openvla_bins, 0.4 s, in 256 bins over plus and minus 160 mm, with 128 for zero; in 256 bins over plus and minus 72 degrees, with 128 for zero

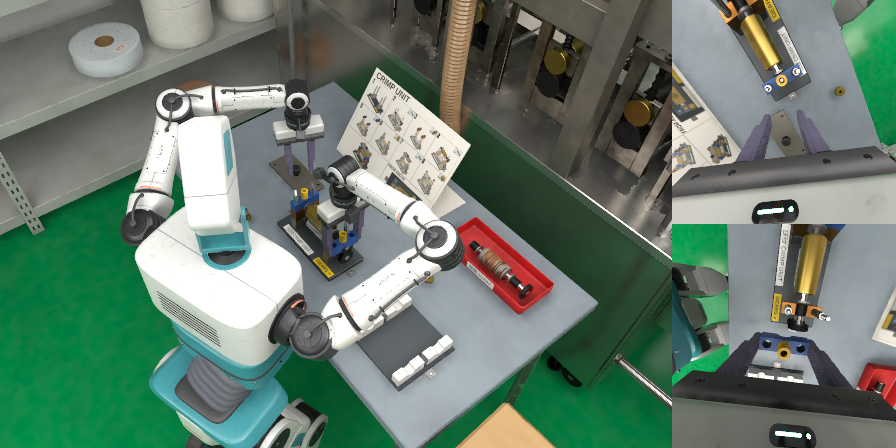R 17 47 1603, -1 64 77, 80 -46 39, 84. L -100 -160 1749, -1 64 77, -96 20 -18, 48. Base. Camera 1422, 0 -64 -77

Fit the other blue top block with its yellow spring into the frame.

121 74 123 128 128 128 146 121 119 171 128 146 149 95 128 128 128
